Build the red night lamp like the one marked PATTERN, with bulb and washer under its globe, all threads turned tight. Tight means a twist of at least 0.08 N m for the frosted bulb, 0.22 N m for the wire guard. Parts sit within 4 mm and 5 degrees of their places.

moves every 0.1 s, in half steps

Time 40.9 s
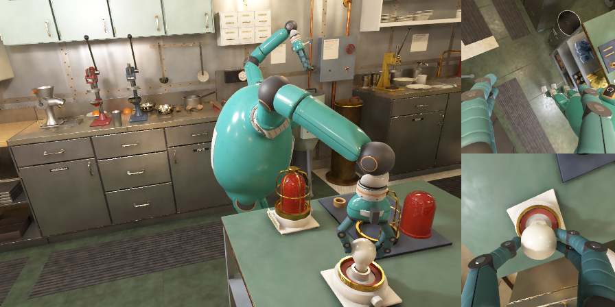C522 R570625392500600500599500488050t500466646i512533647m488534647e525539445 L601547681534590472472481406126t500575645i512426647m488426647e525542708

R500500500500562500500
R500500500500524500500
hold
hold
R500500502500498500500t500509498i500493498m500494498
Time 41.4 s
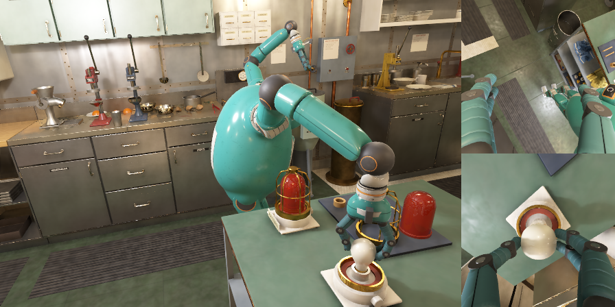C522 R570625392500600500592500461050t500466646i512533647m488534647e525539445 L601547682534590472472481406126t500575645i512426647m488426647e525542708

R500500502498496500500t500503500i500498500m500498500e494502499
R500500502498486500500t500499500i500501500m500501500e492502499
R500498500500470500500t500498500i500502500m500502500
R500500500502438500500t500497500i500503500m500503500
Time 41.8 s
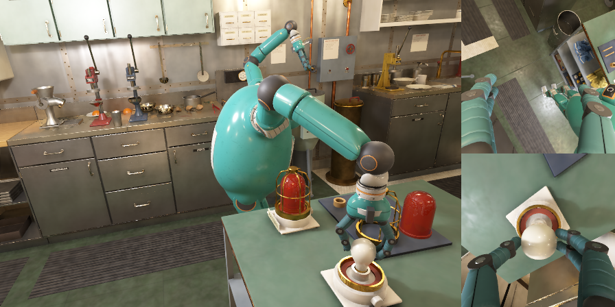C522 R570625392500600500596500472054t500464646i512535647m488536647e524539445 L601547682534590472472481406126t500575645i512426647m488426647e525542708

R500500500500408500500t500496500i500504500m500504500
R500500500500392500500t500495500i500504500m500504500
R500500498500388500500t500497500m500502500
R500500498500388500500e491510495
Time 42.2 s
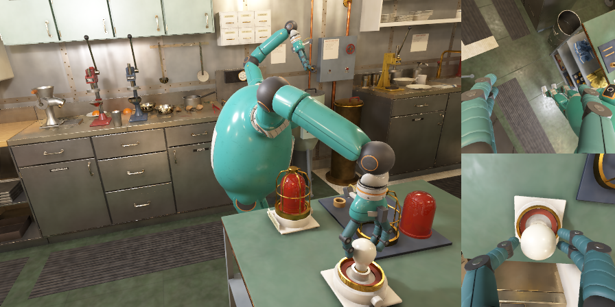C522 R570625392500600500590500544062t500460646i512539647m488539647e524540444 L601547682534590472472481406126t500575645i512426647m488426647e525542708

R502500500500388498500
R502500500502388498500
R500500500500388500500
R500500500500388500500
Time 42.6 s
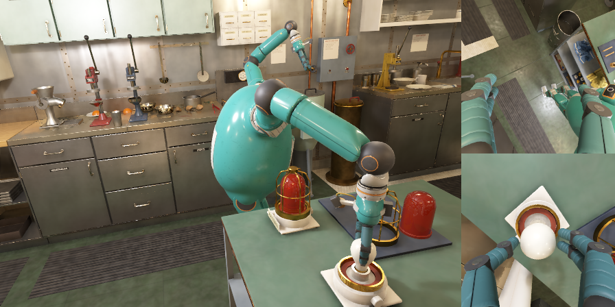C522 R570625392500600500529500596063t500460646i512540647m488539647e522541444 L601547682534590472472481406126t500575645i512426647m488426647e525542708

R500500500500392500500
R502500500500416500500
R502502500500444500500e496508497
R500500500500472500500
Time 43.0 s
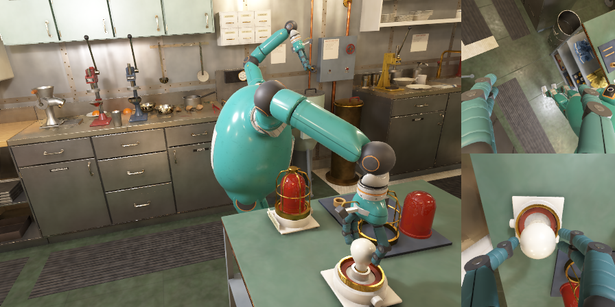C522 R570625392500600500471500596063t500460646i512540647m488539647e521543443 L601547682534590472472481406126t500575645i512426647m488426647e525542708

R500500500
hold
hold
Rt500505500i500495500m500495500
R500500498500504500500
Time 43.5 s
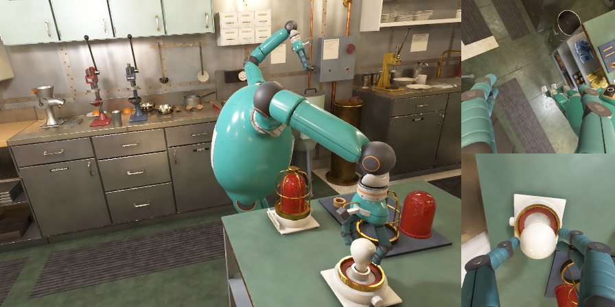C522 R570625392500600500464500593061t500461646i512539647m488538647e521543443 L601547682534590472472481406126t500575645i512426647m488426647e525542708

R500500498500510500500t500505500i500495500m500495500
R500500498500520500500t500505500i500495500m500495500
R498500498500552500500t500501500i500494500m500495500
R498500500500582500500t500502499i500498499m500498499
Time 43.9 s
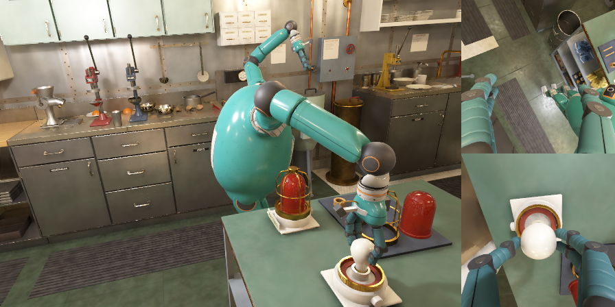C522 R570625391500600500483500598053t500465646i512534647m488534647e522543443 L601547682534590472472481406126t500575645i512426647m488426647e525542708

R498500500500596500500t500507499i500496499m500495499
R498500498500598500500t500512497i500493498m500493498
R500500500500598502500t500513497i500492498m500492498
R500500500500600502500i500490498m500490498e502500500
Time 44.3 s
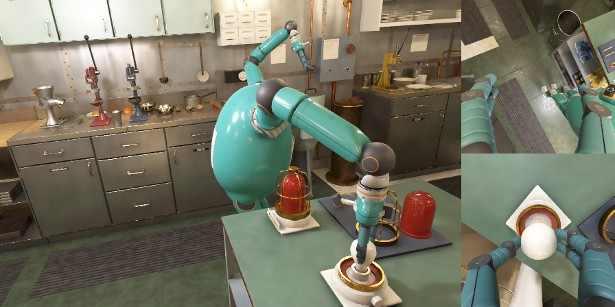C522 R570625391500600500559500581051t500466645i512534646m488534646e523541444 L601547681534590472472481406126t500575645i512426647m488426647e525542708

R500500500500600500500
R498498500498596500500
R500498502500586500500
R500500500500572500500
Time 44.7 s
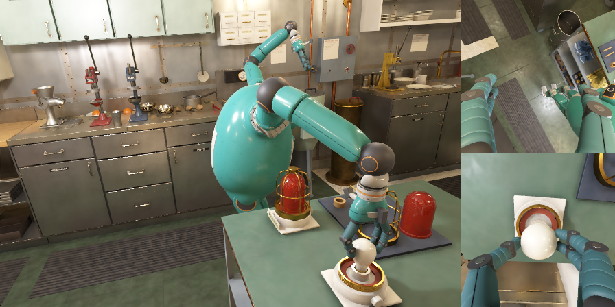C522 R570625391500600500596500527051t500466645i512533646m488534646e524540444 L601547681534590472472481406126t500575645i512426647m488426647e525542708

R500498500500556500500
R500500500500542500500
R500502500500524500500
R500502500500510500500
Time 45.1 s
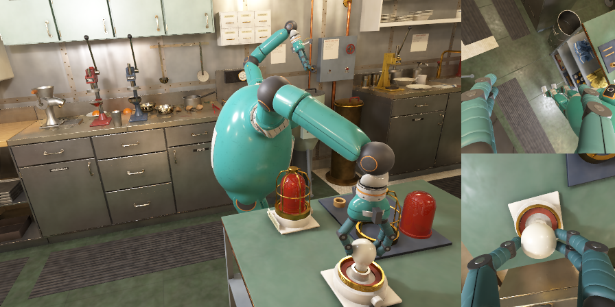C522 R570625391500600500600500503050t500466645i512533646m488533646e524540444 L601547682534590472472481406126t500575645i512426647m488426647e525542708

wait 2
R500498500t500506499i500496499m500495499
R500492500t500499500i500499500m500499500
R502476502t500498500i500502500m500502500
R505460505498500500500t500498500i500503500m500503500
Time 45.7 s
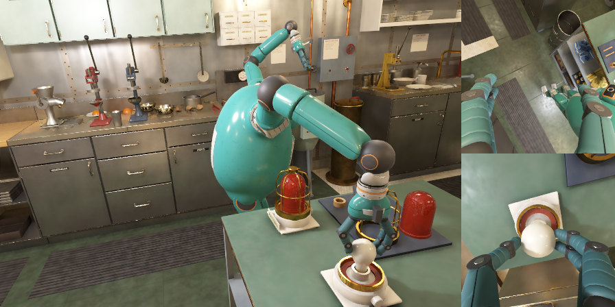C522 R570624392500600500600500503052t500465645i512533646m488533646e524539445 L601547681534590472472481406126t500575645i512426647m488426647e525542708

R516450518494492497500t500496500i500505500m500505500e479484513
R532448532491482493500t500491500i500509500m500509500
R553454552485472490500t500483500i500517500m500517500
R569464566478464489500t500480500i500523500m500523500
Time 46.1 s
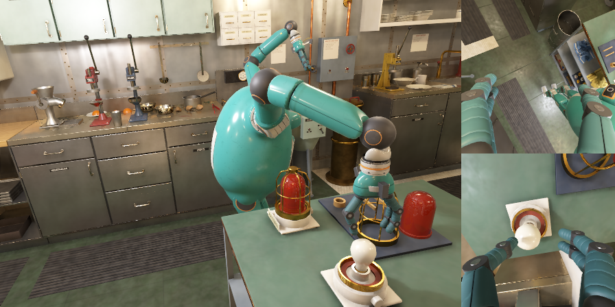C522 R575614396504600495599497512065t500458645i512540646m488540646e519534449 L601547682534590472472481406126t500575645i512426647m488426647e525542708

R582476581474458489500t500483500
R589484586472454489500t500489500
R591490587475454491500t500495500
R591496585479454495500e519508490
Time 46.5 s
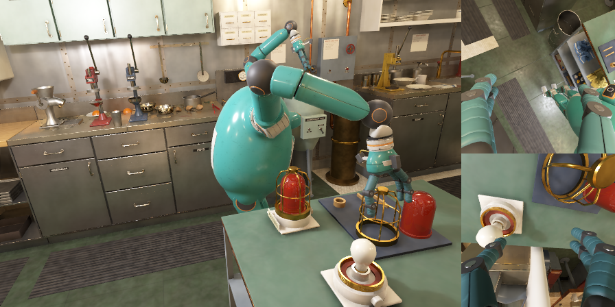C522 R593609413516596478590495543105t500439646i512560647m488560647e518529452 L601547682534590472472481406126t500575645i512426647m488426647e525542708

R591502585484454498500e533526476
R591506585490454499500e544538466
R591512584494456501500
R586514578494458501500
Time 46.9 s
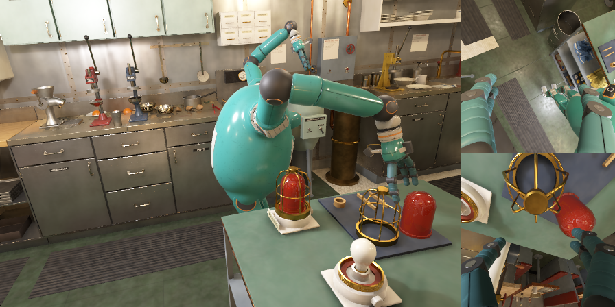C522 R616609434526593476568500574106t500438646i512561646m488561646e528537445 L601547682534590472472481406126t500575645i512426647m488426647e525542708

R573518566494464501500
R557512551496470500500
R534508532498482500500
R516504516500490498500
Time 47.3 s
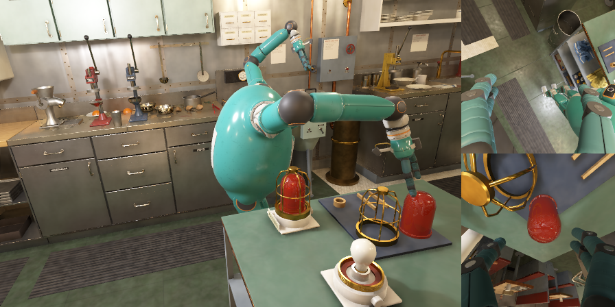C522 R628612445530593479551503586106t500438646i512561646m488561646e538550440 L601547681534590472472481406126t500575645i512426647m488426647e525542708

R507502505500496498500
hold
hold
hold
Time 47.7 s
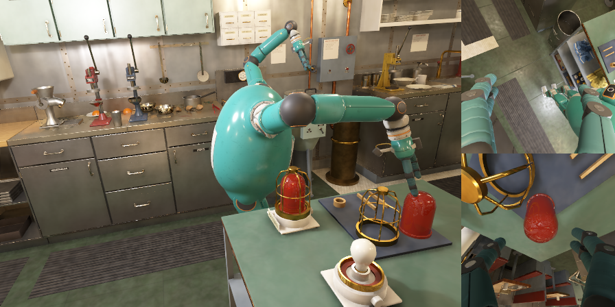C522 R629612446531593479549503587106t500438646i512561646m488561646e539550440 L601547682534590472472481406126t500575645i512426647m488426647e525542708

hold
R500502500t500505500i500495500m500495500
R502508500t500506500
R506520499i500494500m500495500
R510530499i500496500m500496500
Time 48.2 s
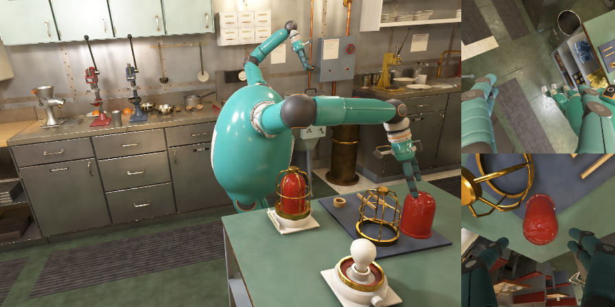C522 R630615446531593479549503587096t500443646i512555646m488556646e539551439 L601547682534590472472481406126t500575645i512426647m488426647e525542708

R516542496
R518550496t500502500
R517550494t500501500i500497500m500497500
R515546492t500505501i500494501m500494501
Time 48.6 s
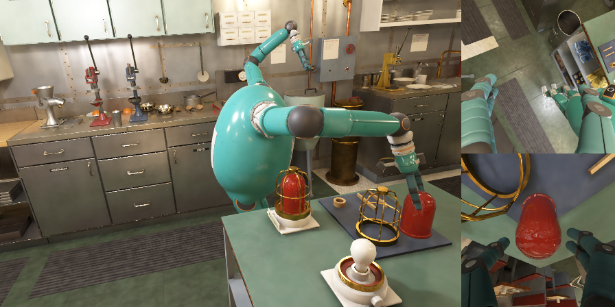C522 R633625445531593479549503587091t500445646i512553646m488553646e543558438 L601547681534590472472481406126t500575645i512426647m488426647e525542708

R511536493t500501500i500500501m500500501
R509528495i500502500m500502500
R506516497
R504510498
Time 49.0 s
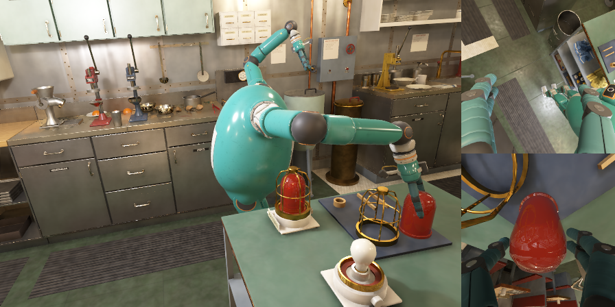C522 R635631444531593479549503587091t500446646i512553647m488553647e546562437 L601547682534590472472481406126t500575645i512426647m488426647e525542708

hold
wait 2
Rt500506500i500495500m500495500
hold
Ri500495500m500495500
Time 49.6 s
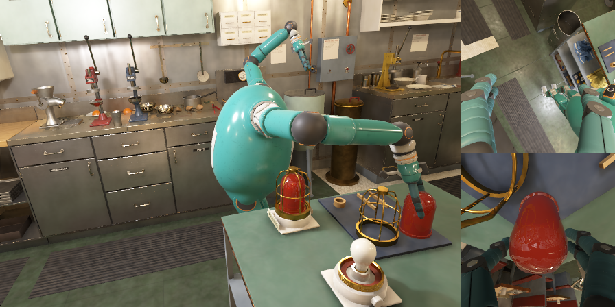C522 R635631444531593479549503587084t500450646i512550647m488550647e546563437 L601547682534590472472481406126t500575645i512426647m488426647e525542708

Ri500495500m500495500
Ri500495500m500495500
Rt500502500i500501500m500495500
Rt500499500i500499500m500499500
Rt500505500i500495500m500496500
Rt500512500i500490500m500491500
Rt500517499i500487499m500487499
R500498500
R500494500t500517498i500486499m500486499
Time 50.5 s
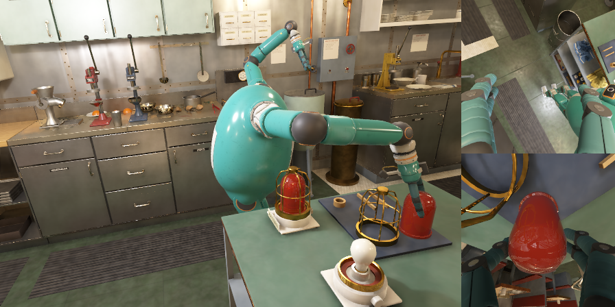C522 R635631444531593479549503587077t500452646i512547646m488545647e546563437 L601547682534590472472481406126t500575645i512426647m488426647e525542708

R502480498500502500500
R503460494500504500500
R504440483500508500500
R505420473500512502500
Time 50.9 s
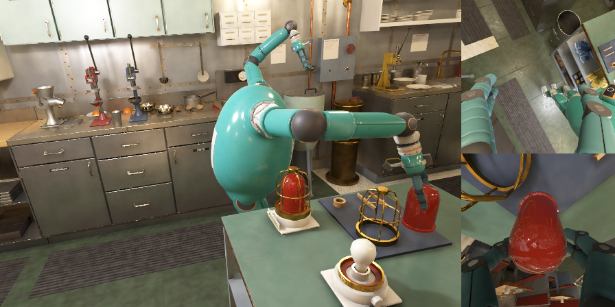C522 R636621441530593478553503585076t500452645i512547646m488545647e546561438 L601547681534590472472481406126t500575645i512426647m488426647e525542708

R499408460500514502500
R492406449500518500500
R476412438500520500500
R459420432500520502500
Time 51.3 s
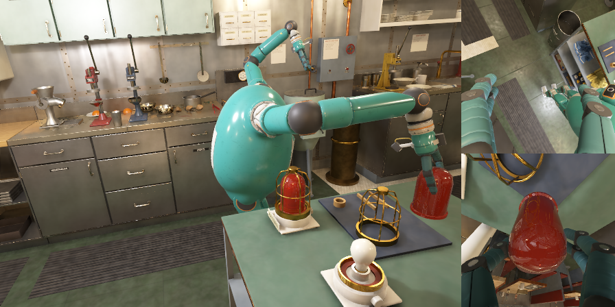C522 R632602429526593475563503577076t500453645i512547646m488545647e544555439 L601547681534590472472481406126t500575645i512426647m488426647e525542708

R445432430500520502500
R433446430500520500500
R423460431500522500500
R415470434500522500500e437438530
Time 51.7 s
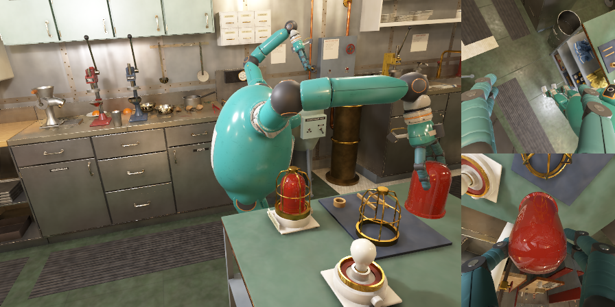C522 R617592414521593471575503567076t500453645i512547646m488545647e533543442 L601547681534590472472481406126t500575645i512426647m488426647e525542708

R410478437500520500500e435446532
R404486439498520500500e438452534
R398492444498520500500e438458536
R397500450498520500500e442468533
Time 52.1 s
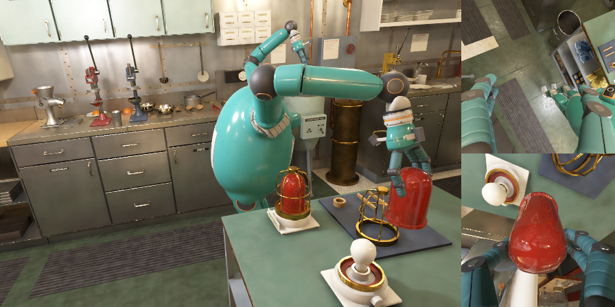C522 R596590401517593468583503555076t500453645i512547646m488545647e519532450 L601547681534590472472481406126t500575645i512426647m488426647e525542708

R398504456498520498500
R399506462498520498500
R408508469500518500500
R423508477500514500500
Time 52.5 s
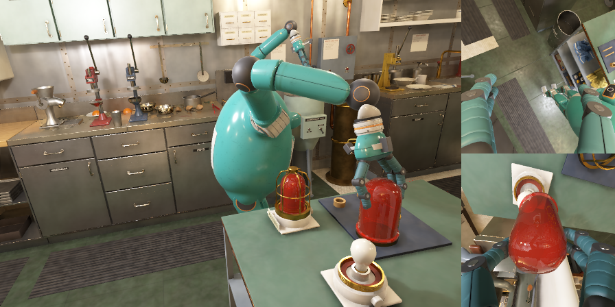C522 R576592393514593465590503543076t500452645i512547646m488545647e508527457 L601547681534590472472481406126t500575645i512426647m488426647e525542708

R448506484498510500500
R471502492498506500500
R488500497
hold
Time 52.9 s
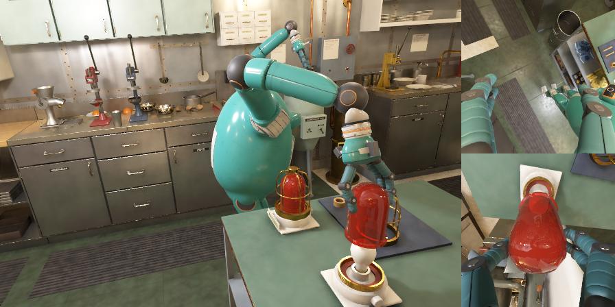C522 R570593392513592463592503540076t500452645i512547646m488545647e505526459 L601547681534590472472481406126t500575645i512426647m488426647e525542708

hold
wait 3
R500500500
R500506500502502500500
R500520500502502502500
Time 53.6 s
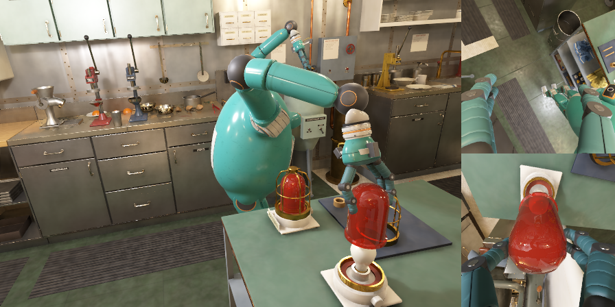C522 R570593392513592464592503539076t500452645i512547646m488545647e505526459 L601547681534590472472481406126t500575645i512426647m488426647e525542708

R502534498e506512487
R502554498502500502500
R502568500
R500572500
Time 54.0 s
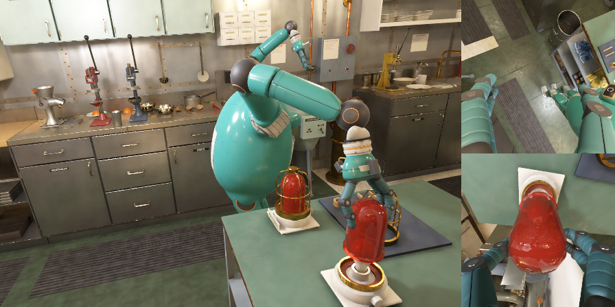C522 R570605391511593465592503539076t500452645i512547646m488545647e507528456 L601547681534590472472481406126t500575645i512426647m488426647e525542708

R498566500
R498554502
R500540502
R500530500
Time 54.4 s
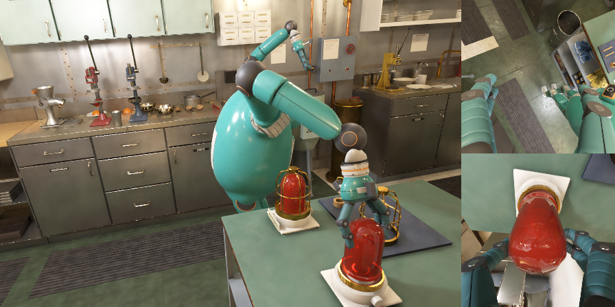C522 R570617391511593465592503539076t500452645i512547646m488545647e511530453 L601547681534590472472481406126t500575645i512426647m488426647e525542708

R500522500
R500516500
R500512502
R498508500
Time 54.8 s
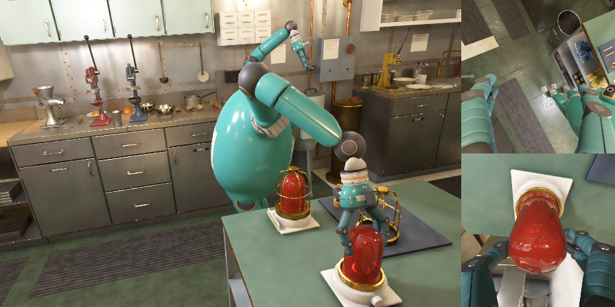C522 R570621391511593465592503539076t500452645i512547646m488545647e512531452 L601547681534590472472481406126t500575645i512426647m488426647e525542708

hold
hold
hold
R500502502t500508500i500493500m500493500
R499496504t500500501i500500501m500500501e492502501
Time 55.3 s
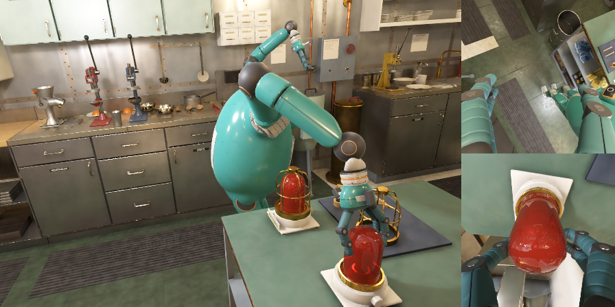C522 R570621391511593465592503539077t500452645i512547646m488545647e512531452 L601547682534590472472481406126t500575645i512426647m488426647e525542708

R497482508t500499500i500502500m500502500
R496466513t500498500i500503500m500503500
R494450519t500497500i500503500m500503500
R493444521t500493500i500507500m500508500
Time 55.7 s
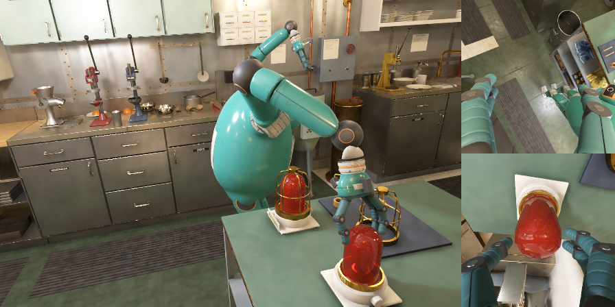C522 R569615394511593465592503539082t500449646i512550647m488548647e509529455 L601547681534590472472481406126t500575645i512426647m488426647e525542708

R494450519t500489500i500510500m500512500
R496460515
R497476508
R499486504
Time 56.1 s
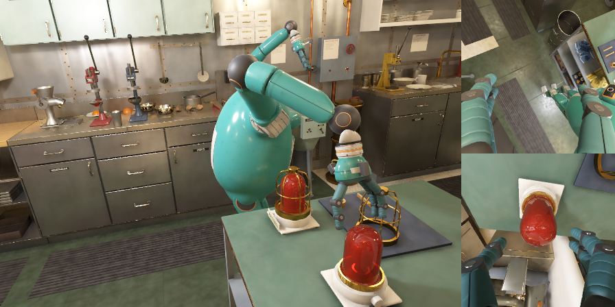C522 R568606397511593465592503539103t500439646i512559647m488559647e505526459 L601547682534590472472481406126t500575645i512426647m488426647e525542708

hold
hold
hold
R502500502500496500500t500506500i500497500m500497500
R505500505498488502500t500513500i500489500m500489500
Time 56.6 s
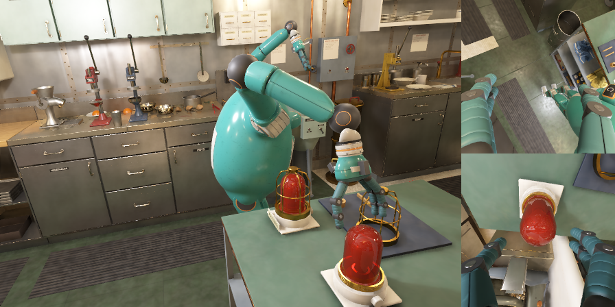C522 R568606397512593465592503540102t500440646i512559647m488559647e505526459 L601547682534590472472481406126t500575645i512426647m488426647e525542708

R512500515497472508500t500512500i500489500e494508497
R519498526496452517500t500508500i500489500m500489500e493510493
R528498535495430523500t500504500i500489500m500489500e495510493
R535496542491414527500t500503500i500488500m500489500e497510492
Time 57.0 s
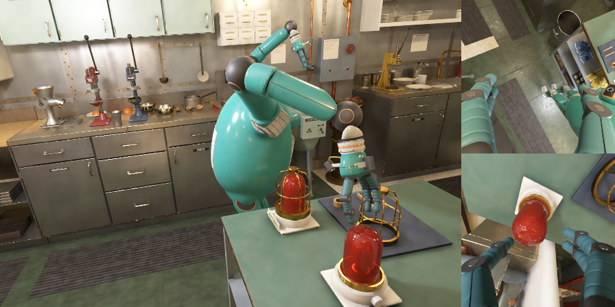C522 R572605402513593466572514568076t500452646i512545647m488545647e504527459 L601547682534590472472481406126t500575645i512426647m488426647e525542708

R538498550490406530500t500505500i500490500m500490500e501512492
R541494551490402530500t500508500i500495500m500495500e501512490
R540492549490398530500t500508500i500497500m500496500e503512488
R540492549489398528500t500499500i500497500m500497500e506512487
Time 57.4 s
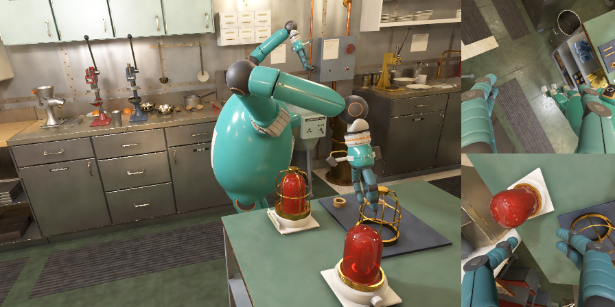C522 R580604412515594469515529594062t500458646i512537647m488537647e504530456 L601547682534590472472481406126t500575645i512426647m488426647e525542708

R540494549487398528500t500503499i500494499m500493499e510514485
R540492549487398528500t500502500i500499500m500498500e514516482
R541490551492398529500t500509499i500496499m500495499e521518477
R540490549496398531500t500503500i500502500m500503500e533522474
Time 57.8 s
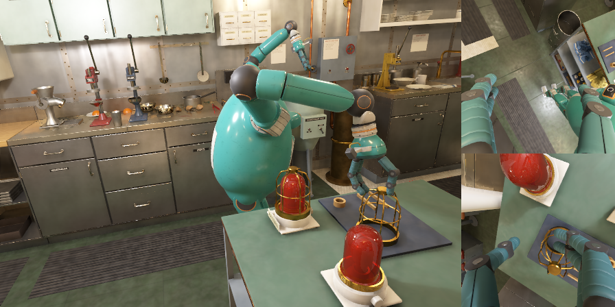C522 R588603423518595472441533574054t500461645i512533646m488533647e507533453 L601547682534590472472481406126t500575645i512426647m488426647e525542708

R542490547502396532500m500503500e544526468
R544492547506396534500e556532465
R542492545512398531500e562534464
R540494543515402526500e567536470
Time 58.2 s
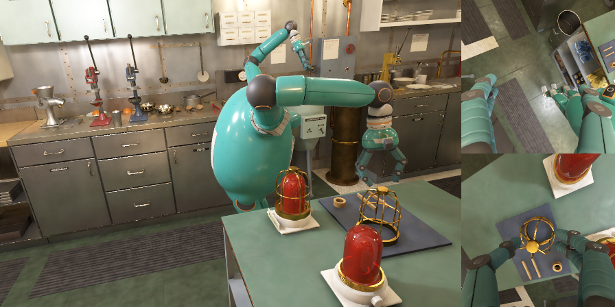C522 R597601434510598486401512511053t500464645i512534646m488535646e519539445 L601547682534590472472481406126t500575645i512426647m488426647e525542708

R533494536515418520500
R526500529512436515500
R516496518509460507500
R507498509504480503500
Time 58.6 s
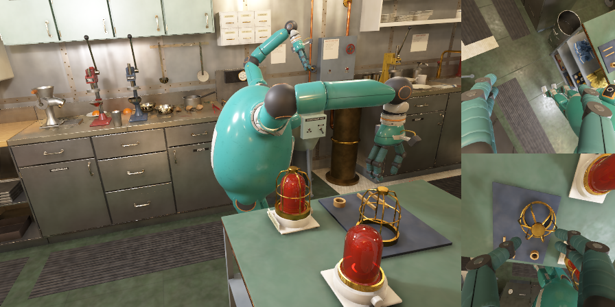C522 R604600441501600499409500457054t500464645i512534646m488535647e529545442 L601547682534590472472481406126t500575645i512426647m488426647e525542708

R500500504502492502500
hold
hold
hold
hold
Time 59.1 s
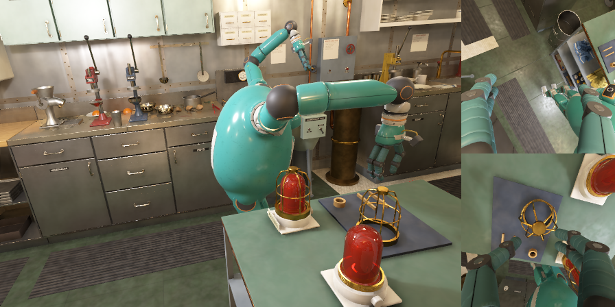C522 R604600442500600500412500452054t500464645i512534646m488535647e529545442 L601547682534590472472481406126t500575645i512426647m488426647e525542708

R500504500t500505500i500495500m500495500
R500508500
R500518500500502500500t500505500m500495500
R498530502t500505500i500495500m500495500
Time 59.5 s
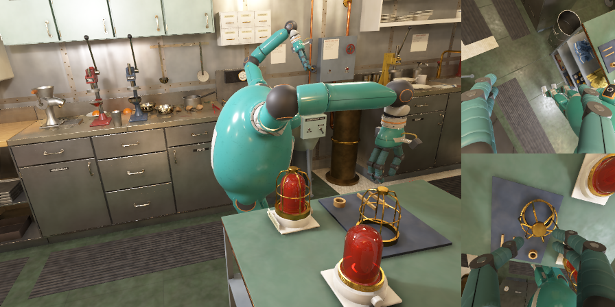C522 R604602442500600500412500453045t500468645i512530646m488531647e529545442 L601547682534590472472481406126t500575645i512426647m488426647e525542708

R498542502500502498500t500501500i500499500m500499500
R498546502t500506499i500495499m500495499
R498540502t500502500i500499500m500498500
R498532500t500508498i500494499m500494499
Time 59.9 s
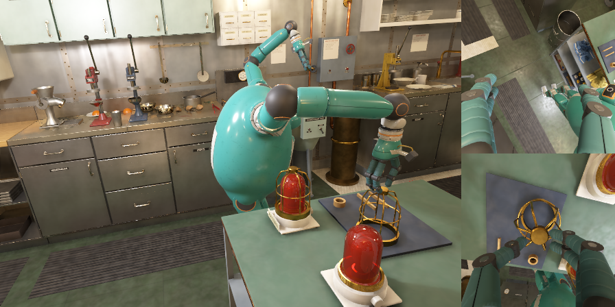C522 R604612443501600500411501454036t500473645i512526646m488526646e529545442 L601547682534590472472481406126t500575645i512426647m488426647e525542708

R500520500t500502500i500499500m500499500
R500510500t500499501i500500501
hold
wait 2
Rt500505500i500494500m500496501
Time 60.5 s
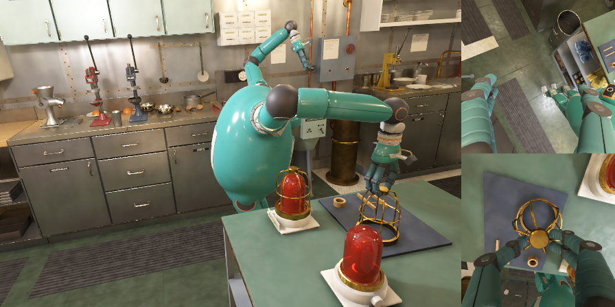C522 R604614443501600500411501454035t500474646i512526647m488525646e529545442 L601547682534590472472481406126t500575645i512426647m488426647e525542708

hold
Rt500506500i500494500m500496500
Rt500505500i500500499m500494500
Rt500501500m500494500
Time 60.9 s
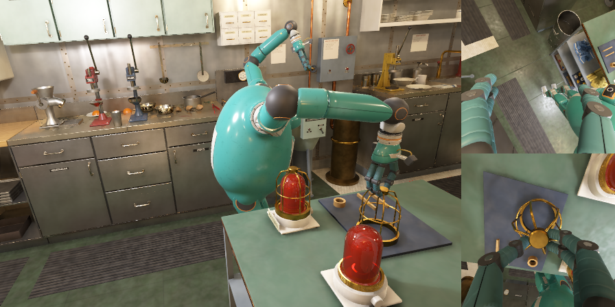C522 R604614442501600500411501454026t500479646i512523647m488520647e529545442 L601547682534590472472481406126t500575645i512426647m488426647e525542708

Rm500495500
hold
Rt500511496i500492498m500494497
Rt500520492i500486496m500488495
Rt500522491i500484495m500485494
R500498500i500484495
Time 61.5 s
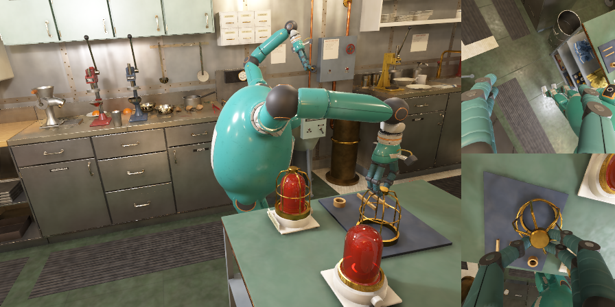C522 R604614443501600500411501454021t500481645i512523646m488516646e529545442 L601547682534590472472481406126t500575645i512426647m488426647e525542708

R500494498i500483495m500485494
R498484496500498500500t500521491
R495466495498492500500i500482494m500484494
R489446489496478500500
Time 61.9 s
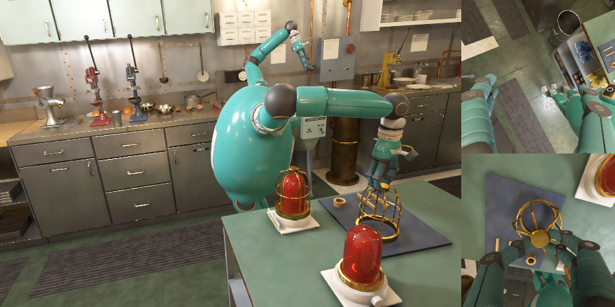C522 R603609441500600499414500450021t500482645i512523647m488516646e528544442 L601547681534590472472481406126t500575645i512426647m488426647e525542708

R479428480496464499500t500522490i500480493m500483493
R472416469494452499500
R463410460492444499500
R458412455490438499500e461492509
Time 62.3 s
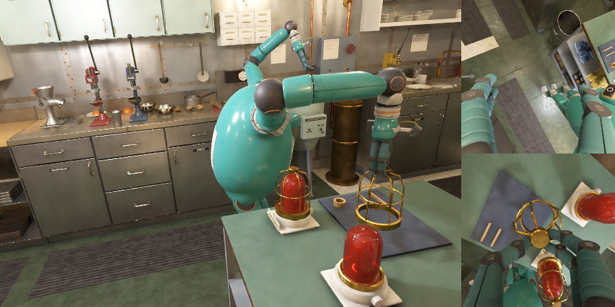C522 R597594435502600495433498426021t500482645i512523647m488516646e522541444 L601547681534590472472481406126t500575645i512426647m488426647e525542708

R453416449488434501500
R449422446488434503500
R447428442489434505500
R442434437489434505500
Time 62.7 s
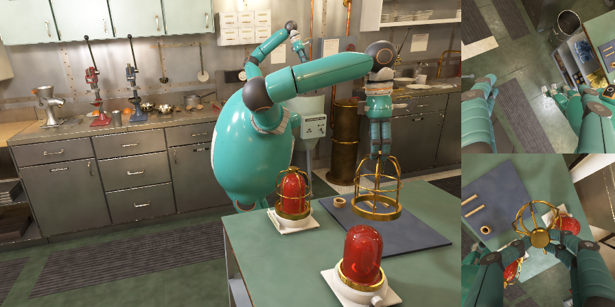C522 R585575422505599488482489402021t500482645i512523647m488516646e514540446 L601547681534590472472481406126t500575645i512426647m488426647e525542708

R437444431489434505500
R435458429487436506500
R435472431487436508500
R442488439487444508500
